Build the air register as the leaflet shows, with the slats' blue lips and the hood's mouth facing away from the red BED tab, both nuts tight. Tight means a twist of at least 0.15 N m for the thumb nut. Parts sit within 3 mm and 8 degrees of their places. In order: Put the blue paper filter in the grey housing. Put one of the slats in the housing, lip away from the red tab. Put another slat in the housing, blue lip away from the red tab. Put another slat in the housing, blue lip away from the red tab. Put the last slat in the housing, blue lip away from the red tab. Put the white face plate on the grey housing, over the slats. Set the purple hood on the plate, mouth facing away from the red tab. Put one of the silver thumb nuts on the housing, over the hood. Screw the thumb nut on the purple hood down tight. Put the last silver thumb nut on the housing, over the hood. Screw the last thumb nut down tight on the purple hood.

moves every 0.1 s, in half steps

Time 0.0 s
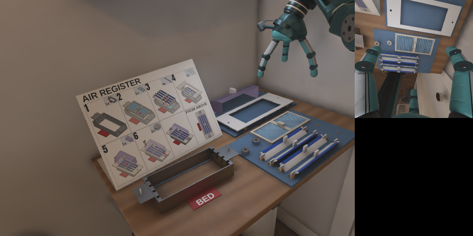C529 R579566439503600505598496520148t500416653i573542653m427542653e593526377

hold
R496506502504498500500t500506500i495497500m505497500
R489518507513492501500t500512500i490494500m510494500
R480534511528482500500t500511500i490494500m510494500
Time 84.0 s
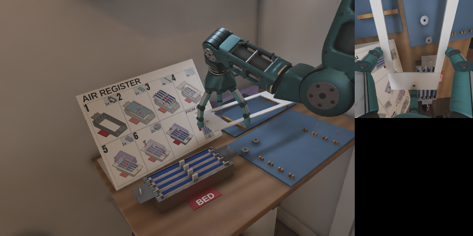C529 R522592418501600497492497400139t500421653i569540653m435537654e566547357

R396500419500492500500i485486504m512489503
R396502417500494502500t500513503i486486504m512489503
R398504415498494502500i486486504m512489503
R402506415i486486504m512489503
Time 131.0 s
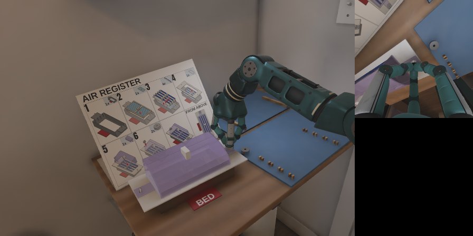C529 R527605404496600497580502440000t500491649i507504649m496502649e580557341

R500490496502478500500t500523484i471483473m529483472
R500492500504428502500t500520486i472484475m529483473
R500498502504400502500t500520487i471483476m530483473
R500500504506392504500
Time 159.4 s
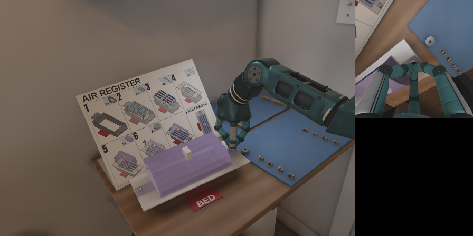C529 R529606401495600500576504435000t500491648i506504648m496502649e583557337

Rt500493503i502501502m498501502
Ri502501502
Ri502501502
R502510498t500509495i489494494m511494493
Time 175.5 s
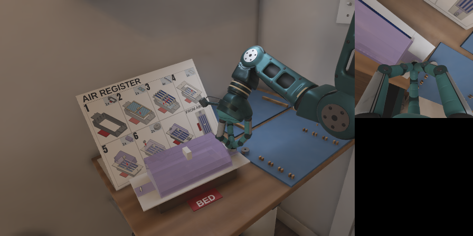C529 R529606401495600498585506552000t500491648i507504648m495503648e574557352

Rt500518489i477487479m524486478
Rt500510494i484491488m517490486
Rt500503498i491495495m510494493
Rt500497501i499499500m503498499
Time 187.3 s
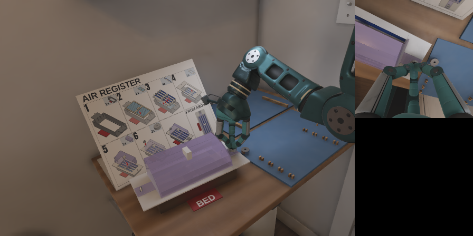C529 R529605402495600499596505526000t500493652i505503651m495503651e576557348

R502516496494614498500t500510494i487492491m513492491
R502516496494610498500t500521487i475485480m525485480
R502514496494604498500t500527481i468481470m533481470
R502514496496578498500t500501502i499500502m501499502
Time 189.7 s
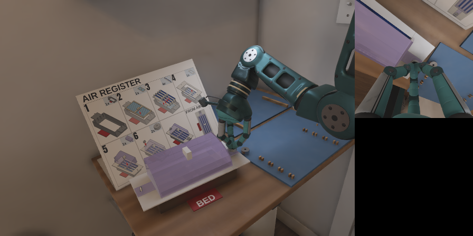C529 R529605401495600498587505548000t500494652i505503652m495503652e574557352

R500516500494598496500t500507495i490494493m511494493
R502516498494612496500t500505497i493496496m507496496
R502516496494612496500t500516490i480488485m520488485
R502514496494606498500t500526482i469482472m531482472
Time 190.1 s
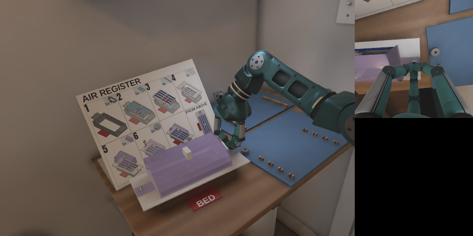C529 R529605402496600498597503475000t500493651i506503651m495503651e579557341

R502514494496596498500t500528481i467481470m533481470
R502504494498558498500
R500494494498516500500t500498502i501501502m499500502
R500492498500464500500t500501502i499499502m501499502
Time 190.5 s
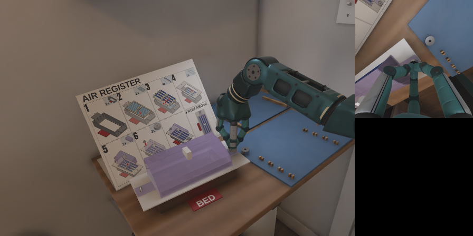C529 R529605401496600498578502437000t500493652i506503651m494503652e582557338

R500494502504422502500t500508496i489494493m512493493
R500498502506400504500t500522486i474485479m527484478
R500500502506390504500t500530478i464479466m536479465
R500500502504418502500
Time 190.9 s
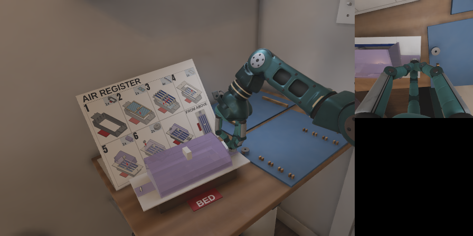C529 R529605401496600498600504501000t500494652i506503652m495503652e578557344

R498500504502464500500i466480468m535480467
R500500502500492500500t500528480
Rt500523484i471483475m530483474
Rt500517489i478487483m523487482
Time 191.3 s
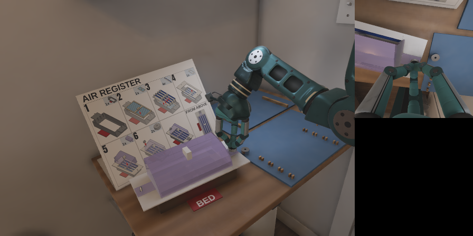C529 R529604401495600498598505517000t500494652i505503652m495503652e576557346

R500500500500498500500t500514490i481489485m520489484
R500498502500496500500t500505494i491495492m509495491
R500498502500476500500t500493499i505503499m496503498
R500498500502438502500t500489501i510506501m490506501
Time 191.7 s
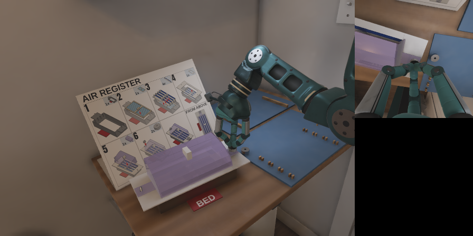C529 R529604401496600498598505520000t500492651i506503651m494504651e576557348

R500500500502430502500i510506502
R500500502502460502500i507504502
R500500500500488500500t500502500i498499500m502499500
Rt500503500i497498500m503498500
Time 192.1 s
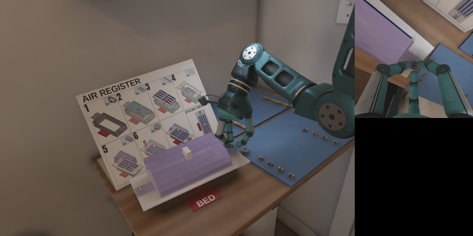C529 R529604402495600498583505555018t500483652i515509653m485509653e573557353

hold
Rt500503500i497498500m503498500
Rt500503500i496498500m504498500
Rt500503500i496498500m504498500
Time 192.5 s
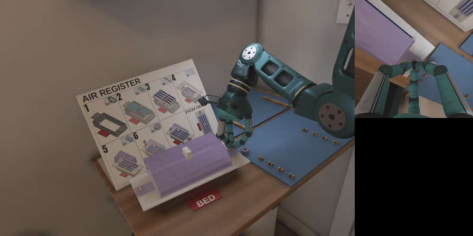C529 R529604401495600498584505555008t500487652i511506653m490506653e573557353

Rt500503501i496498500m504498500
Rt500504501i495497500m505497500
Rt500504500
Rt500506500i496498500
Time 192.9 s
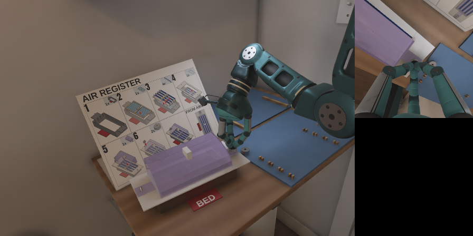C529 R529604401495600498584505555001t500491653i507504653m493504654e573557353

R500506500t500508496i490494494m510494494
R500516500t500505497i493496496m507496496
R500518500500520500500t500505497i493496496m507496496
R500516500498564498500m507496497
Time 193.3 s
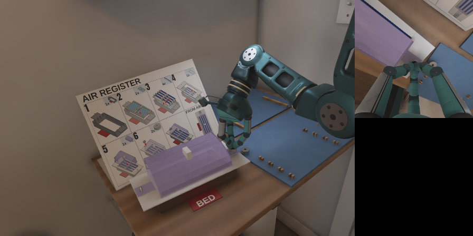C529 R529605401495600498587505550000t500492653i506504653m493504653e574557352

R500516500494598496500
R500516498492612498500m507496497
R502516498494612498500
R502516496494606498500i494497497m506496497
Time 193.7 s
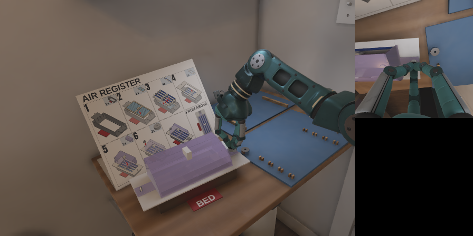C529 R529605402495600498599504485000t500492653i506504653m494504653e579557341

R500516496496590498500
R498514496498552500500t500512494i486492491m515492491
Rt500522486i474485479m527484479
Rt500530479i465480467m536479466
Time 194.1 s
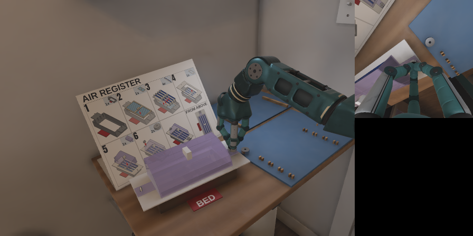C529 R529605402495600498578503438000t500493652i506503652m494503653e582557338

R498514498i465480467
hold
hold
R498502498498504500500
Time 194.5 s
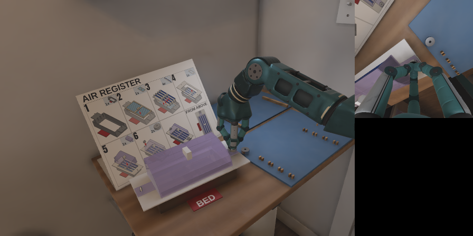C529 R529605402495600498578503438000t500494652i505503652m495503652e582557338

R498494496498500500500
R498492498502462500500
R502494498504420500500
R502498500506398502500
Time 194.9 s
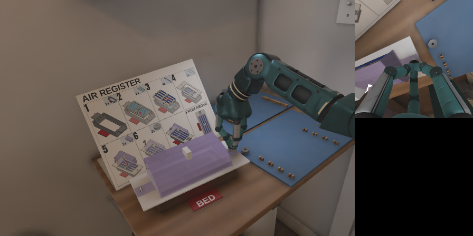C529 R529604401496600498588503453000t500494652i505503652m495503652e581557339

R500500502506392504500
R498500504504390504500
R498500504504392502500
R500508502504426502500t500524483i469482473m531482473
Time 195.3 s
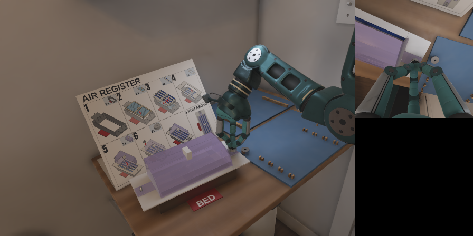C529 R529604401495600498591505541000t500494652i505503652m495503652e575557350

R500518500t500518488i476486481m524486481
R502516500498532498500t500512493i484491489m516491489
R500514500494582496500t500505496i492495495m508495495
R502514498492608496500t500502498i496498498m504498498
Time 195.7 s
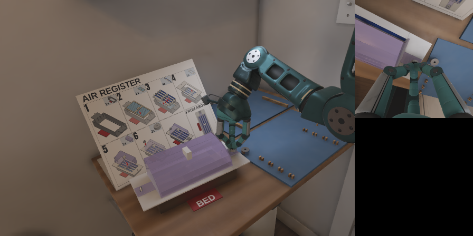C529 R529605402495600499596505527000t500493652i506503652m495503652e576557348

R502514496492614498500t500502498i497498498m503498498
R502514496494610498500
R502514494494604498500t500506497i493496496m507496496
R502506494496578498500t500517491i480488486m520488486
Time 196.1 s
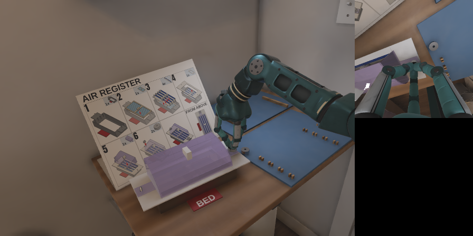C529 R529605402495600498586503449000t500491652i506504651m494503652e581557339

R502496494498538500500t500527483i469482473m531482473
R500492496502490500500t500529480i466480468m534480468
R500492500504440500500
R500496502504408502500
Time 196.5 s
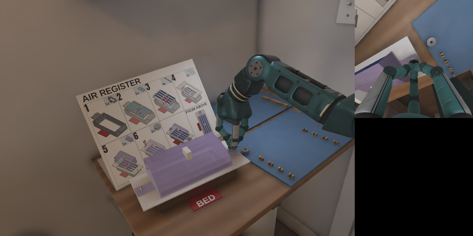C529 R529605401496600498584502446000t500494651i505503651m495503651e581557338

R500498502504394504500i466480469
R500498504506390504500m534480469
R498500504506388502500
R498504502504406502500t500528481m535480468
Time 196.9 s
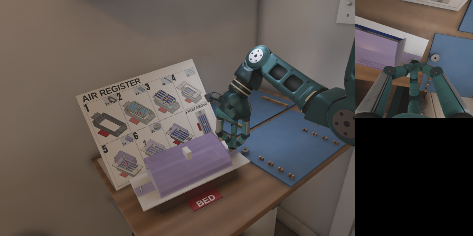C529 R529604401495600498597505522000t500494651i505503652m495503652e575557348

R500514500502448502500t500524484i470483474m530482474
R502518500500502500500t500518489i477487482m524486482
R502514498496560498500t500511493i484491489m516491489
R502514498494598496500t500505497i493496495m508496495
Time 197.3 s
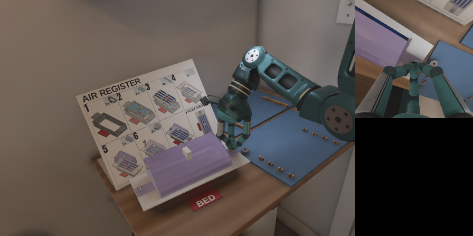C529 R529605401494600499593506536000t500493652i505503652m495503652e575557349

R502514498492612496500t500502498i497498498m503498498
R502514496492612498500
R502512494494606498500t500511494i487492492m513492492
R502510494494594498500t500521487i474485480m526485480
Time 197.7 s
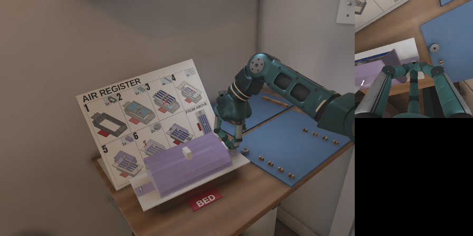C529 R529605402495600498594504466000t500492652i506504651m494503651e581557339

R502502494496558498500t500529480i466480468m534480468
R502492494500516500500t500501501i499500501m500500501
R500490498504464502500t500501501
R500494500504422502500t500504498i494496496m507496496
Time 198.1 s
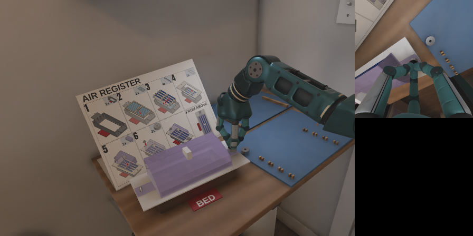C529 R529604401495600498584503446000t500492653i507504653m493504653e582557338

R500498502504400502500t500517489i478487483m522487483
R500500504506392502500t500527481i467481470m533481470
R498500504506388504500t500527480i467481469m534480468
R498500502504390502500t500527481i467481469
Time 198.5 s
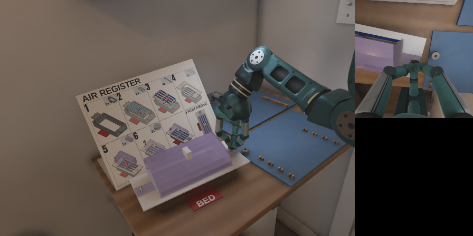C529 R529604401495600498597505522000t500494651i505503651m495503652e576557347

R500508500502426502500t500525482i469482471m532482470
R500518500t500519487i475486479m525485479
R500516500498532498500t500513492i482490487m518490487
R500512500496584496500t500506495i490494493m510494493
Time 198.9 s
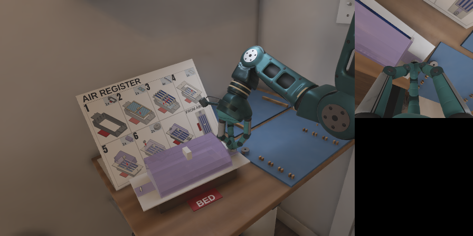C529 R529605401495600498590505544000t500493651i505503651m495503651e574557351

R502512500494608496500t500500499i499499499m502499499
R502512498494612498500t500500499
R502512496494610498500t500504498i495497497m505497497
R502512494494604498500t500515492i482489487m519489487
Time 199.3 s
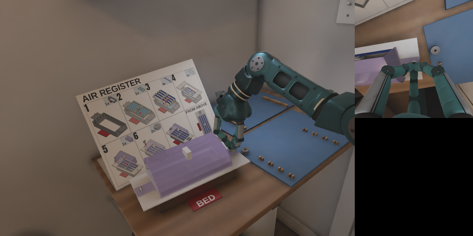C529 R529606402495600498594504466000t500491651i506504651m494503651e580557340

R502506494496578498500t500525484i470483474m530483474
R502494494498538500500t500527482i468481471m532481470
R500490498502490500500
R500492500504440502500
